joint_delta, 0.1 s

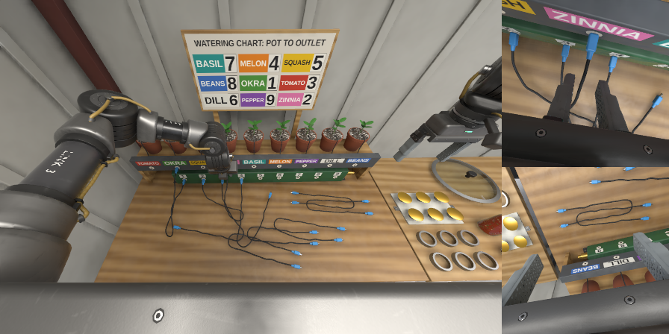R joints -25 132 17 114 -61 28 138, 429 -465 441, 0 0 -100, 0 100 0, 110. L joints 88 13 -116 96 -61 -26 -7, 564 108 173, 36 0 -93, 2 -100 0, 27. Torso joints 913. Base. Head 0 52. Camera 125 0 782, 62 0 -79, 0 -100 0

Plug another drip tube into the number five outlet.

R499500500499500500499500 L517503511580451485579500 B500500500
